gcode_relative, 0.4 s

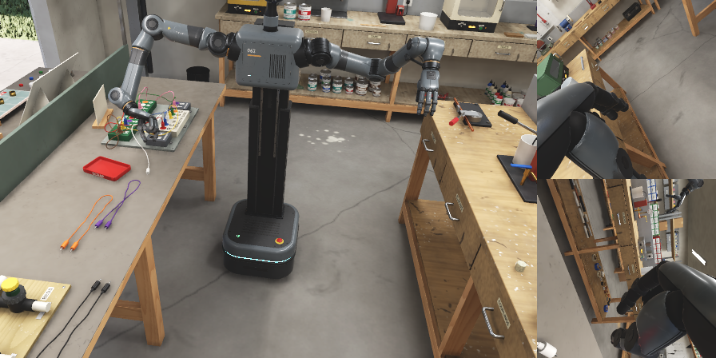R 443 -441 141, 64 27 -72, -16 96 21, 9, tips 17 29 124, 25 64 125, 6 44 75, -13 40 66. L 335 635 358, 0 0 -100, -100 0 0, 96, tips 17 13 122, 29 -106 123, 6 -107 125, -18 -107 121. Base. Camera 1977 233 1057, -82 -9 -56, -14 99 5

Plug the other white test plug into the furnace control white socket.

T1 G91 G1 X0.0 Y0.0 Z0.0 A0.0 B0.0 C0.0 S8.5
M100 (base) 45.5 0.0 0.0
